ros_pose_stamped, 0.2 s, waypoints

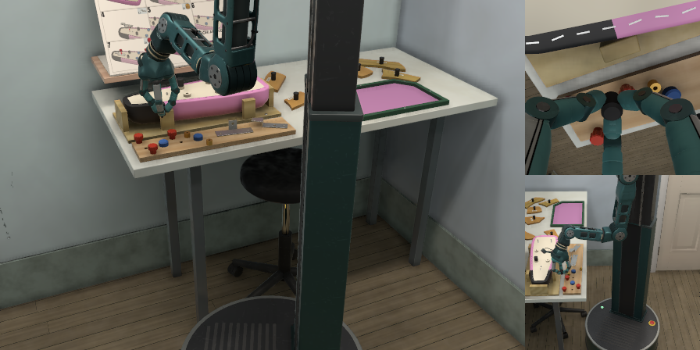R 310 -265 895, -5 -1 -100, -92 40 4, 14, tips 0 -16 151, 13 7 152, -13 8 152. Base. Camera 8 1238 1549, 2 -87 -49, -100 -2 1
pose: {position: {x: 0.3099, y: -0.2652, z: 0.8949}, orientation: {x: 0.548, y: -0.836, z: -0.007, w: 0.022}}
gripper: {position: 0.0140}
thumb: {thumb_x: 0.0000, thumb_y: -0.0162, thumb_z: 0.1514}
index: {index_x: 0.0126, index_y: 0.0073, index_z: 0.1518}
middle: {middle_x: -0.0131, middle_y: 0.0076, middle_z: 0.1515}
base: {forward: 0.0000, left: 0.0000, turn_left: 0.000}

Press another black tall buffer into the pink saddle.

pose: {position: {x: 0.2893, y: -0.3096, z: 0.9129}, orientation: {x: 0.548, y: -0.836, z: -0.005, w: 0.016}}
gripper: {position: 0.0002}
thumb: {thumb_x: 0.0000, thumb_y: 0.0041, thumb_z: 0.1399}
index: {index_x: -0.0147, index_y: -0.0083, index_z: 0.1321}
middle: {middle_x: 0.0125, middle_y: -0.0072, middle_z: 0.1329}
